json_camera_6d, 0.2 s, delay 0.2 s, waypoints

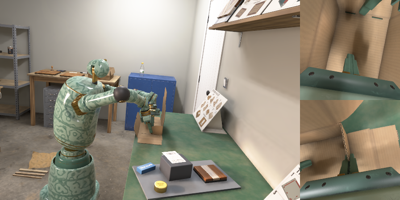R 7 212 1637, 26 94 22, -1 23 -97, 3. L 18 188 1779, 1 99 -15, -100 1 2, 0. Base. Camera 632, 10 -96 -24
{"right": {"position": [0.007, 0.212, 1.637], "rotation": [0.966, -0.250, -0.070, -0.011, 0.231, -0.973], "gripper": 0.003}, "left": {"position": [0.018, 0.188, 1.779], "rotation": [-0.023, -0.151, -0.988, -1.000, 0.014, 0.021], "gripper": 0.000}, "base": [0.000, 0.000, 0.000]}

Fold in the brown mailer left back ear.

{"right": {"position": [0.008, 0.227, 1.640], "rotation": [0.971, -0.231, -0.064, -0.012, 0.221, -0.975], "gripper": 0.003}, "left": {"position": [0.017, 0.206, 1.780], "rotation": [-0.018, -0.134, -0.991, -1.000, -0.001, 0.018], "gripper": 0.000}, "base": [0.000, 0.000, 0.001]}
